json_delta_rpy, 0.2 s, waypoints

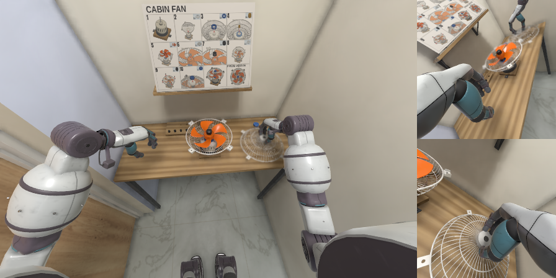R 623 -377 112, 3 0 -100, 100 0 3, 40, tips 22 27 153, 33 88 155, 9 87 155. L 512 235 227, 14 1 -99, -75 65 -10, 38, tips 21 -29 153, 34 -88 155, 9 -87 154. Base. Head -5 51. Camera 141 -7 731, 62 -6 -78, -9 -100 0

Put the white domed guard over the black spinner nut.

{"right": {"position": {"x": -2.1, "y": 12.4, "z": 44.0}, "rotation": {"roll": 0.5, "pitch": 0.5, "yaw": 0.5}, "grip": 0.21, "thumb": {"thumb_x": 1.0, "thumb_y": 16.9, "thumb_z": -3.2}, "index": {"index_x": -1.0, "index_y": -8.7, "index_z": -1.9}, "middle": {"middle_x": -0.4, "middle_y": -7.6, "middle_z": -2.5}}, "left": {"position": {"x": -0.2, "y": 0.3, "z": -0.4}, "thumb": {"thumb_x": -0.1, "thumb_y": -0.3, "thumb_z": 0.0}, "middle": {"middle_x": 0.2, "middle_y": -0.3, "middle_z": 0.7}}, "head": {"pan": 0.1, "tilt": 0.0}}
